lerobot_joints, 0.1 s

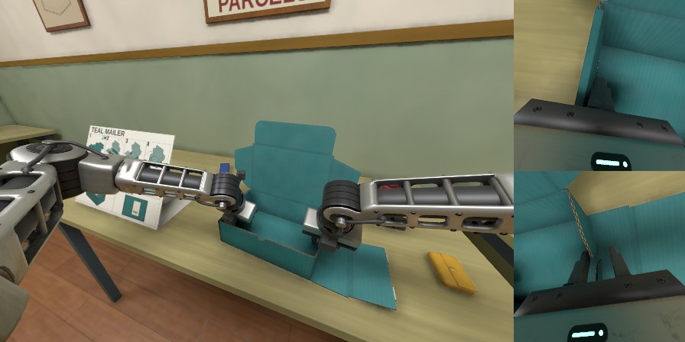R joints 105 15 -113 101 -104 68 -85, 477 -21 39, 40 -1 -92, -8 -100 -3, 37. L joints 97 52 -110 114 -124 67 -114, 502 226 24, 51 8 -85, -7 -99 -13, 0. Torso joints 287. Base. Camera 123 31 410, 83 32 -46, 36 -93 0
{"right_j1.pos": 104.6, "right_j2.pos": 15.3, "right_j3.pos": -112.6, "right_j4.pos": 101.0, "right_j5.pos": -103.9, "right_j6.pos": 68.0, "right_j7.pos": -85.3, "right_grip.pos": 34, "left_j1.pos": 96.6, "left_j2.pos": 52.4, "left_j3.pos": -109.9, "left_j4.pos": 114.2, "left_j5.pos": -124.2, "left_j6.pos": 66.7, "left_j7.pos": -114.2, "left_grip.pos": 0, "t1.pos": 287.2, "forward.pos": 0.0, "left.pos": 0.0, "turn_left.pos": 0.0}

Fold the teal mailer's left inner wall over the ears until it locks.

{"right_j1.pos": 108.9, "right_j2.pos": 16.4, "right_j3.pos": -107.9, "right_j4.pos": 100.0, "right_j5.pos": -91.7, "right_j6.pos": 72.1, "right_j7.pos": -91.0, "right_grip.pos": 40, "left_j1.pos": 93.9, "left_j2.pos": 52.9, "left_j3.pos": -111.2, "left_j4.pos": 113.4, "left_j5.pos": -128.2, "left_j6.pos": 63.8, "left_j7.pos": -112.0, "left_grip.pos": 0, "t1.pos": 287.5, "forward.pos": -0.1, "left.pos": 0.1, "turn_left.pos": 0.0}
